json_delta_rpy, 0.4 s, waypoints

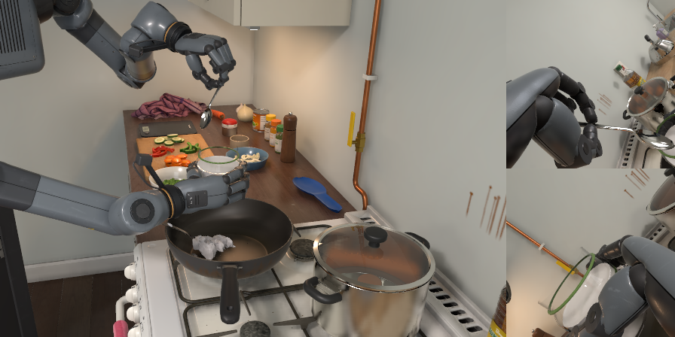R 595 159 231, -30 95 1, 95 30 0, 83, tips 16 -9 122, 28 92 125, 6 90 125, -17 91 122. L 563 218 389, 55 10 -83, -83 19 -52, 0, tips 18 -34 107, 24 -51 109, 6 -45 66, -13 -42 58. Camera 1085 -602 627, -44 80 -40, 87 49 3

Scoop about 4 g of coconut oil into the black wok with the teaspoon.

{"right": {"position": {"x": -0.7, "y": -1.1, "z": 1.6}, "grip": 0.71, "thumb": {"thumb_x": 0.2, "thumb_y": 15.7, "thumb_z": 1.8}, "index": {"index_x": 1.0, "index_y": -15.2, "index_z": 0.8}, "middle": {"middle_x": -0.5, "middle_y": -15.4, "middle_z": -1.6}, "ring": {"ring_x": -2.0, "ring_y": -4.7, "ring_z": 0.1}}, "left": {"position": {"x": 62.8, "y": -15.1, "z": -10.0}, "rotation": {"roll": 2.0, "pitch": -0.2, "yaw": -4.0}, "thumb": {"thumb_x": 0.6, "thumb_y": -2.7, "thumb_z": -0.9}, "index": {"index_x": 0.0, "index_y": 3.9, "index_z": -2.9}, "middle": {"middle_x": 0.0, "middle_y": 0.0, "middle_z": -0.1}, "ring": {"ring_x": 0.0, "ring_y": 0.0, "ring_z": -0.2}}}
